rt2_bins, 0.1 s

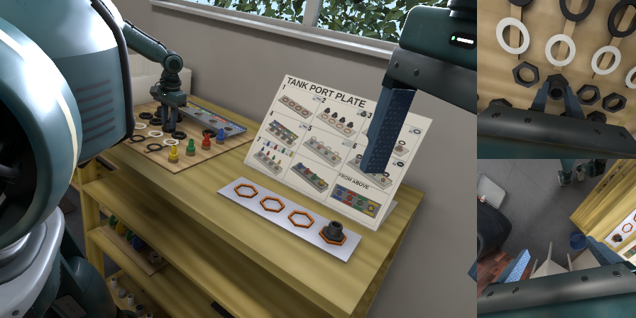R 383 -291 1226, 0 0 -100, 0 100 0, 110. L 239 623 895, 0 2 -100, -66 75 1, 30. Base. Camera 198 -449 1341, 24 85 -46, 97 -20 13

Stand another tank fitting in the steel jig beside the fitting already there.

0 128 128 128 128 128 128 0 128 128 136 128 128 128 204 128 128 128
